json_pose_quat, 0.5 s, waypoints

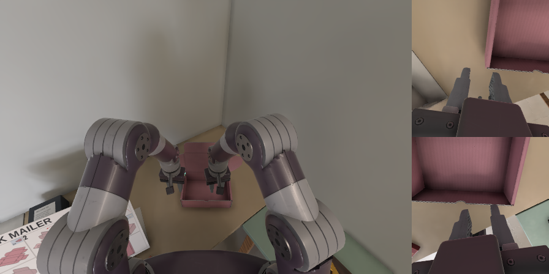R 402 -42 160, 0 0 -100, 23 -97 0, 32. L 403 132 157, 0 0 -100, -10 -99 0, 32. Base. Camera 25 1 824, 72 0 -69, 1 -100 0
{"right": {"position": [0.402, -0.042, 0.160], "rotation": [0.002, 0.993, 0.116, -0.002], "gripper": 0.032}, "left": {"position": [0.403, 0.132, 0.157], "rotation": [0.000, -0.999, 0.051, 0.002], "gripper": 0.032}, "base": [0.000, 0.000, 0.000]}

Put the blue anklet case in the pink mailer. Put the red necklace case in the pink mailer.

{"right": {"position": [0.402, -0.041, 0.159], "rotation": [0.003, 0.993, 0.116, -0.003]}, "left": {"position": [0.404, 0.133, 0.157]}, "base": [-0.029, -0.036, 0.083]}
